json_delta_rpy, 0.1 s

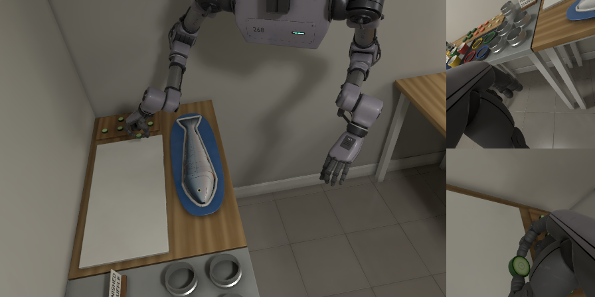R 211 -537 100, 4 1 -100, -6 -100 -2, 12, tips 15 26 108, 22 64 110, 5 44 68, -12 41 61, -27 39 55. L 219 235 149, 0 0 -100, -90 43 0, 96, tips 15 12 123, 26 -105 124, 5 -106 125, -16 -106 122, -40 -102 103. Base. Camera 1091 242 1027, -67 -31 -68, -35 93 -8

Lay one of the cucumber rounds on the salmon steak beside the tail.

{"right": {"position": {"x": -3.0, "y": 23.7, "z": 0.0}, "rotation": {"roll": 0.3, "pitch": -0.2, "yaw": 0.8}, "grip": 0.10}}
